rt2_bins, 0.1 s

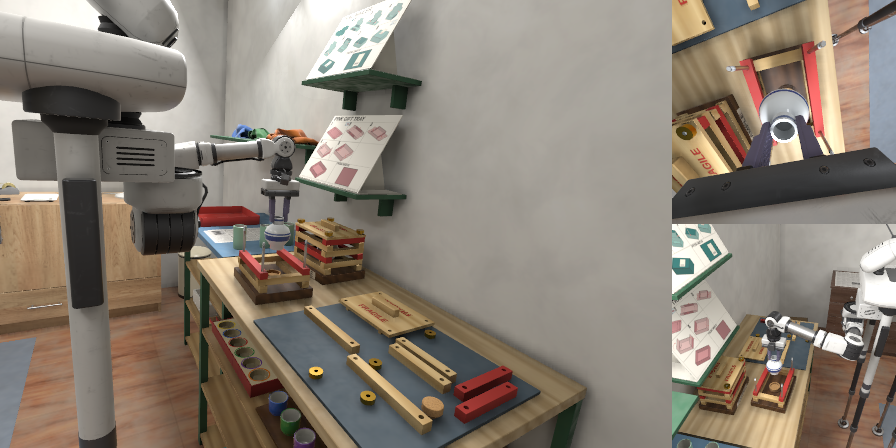R 624 307 237, 0 0 -100, -100 8 0, 33. Base. Camera 116 -753 490, 55 80 -21, 83 -55 9

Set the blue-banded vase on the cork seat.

0 128 130 121 128 128 128 209 128 128 128
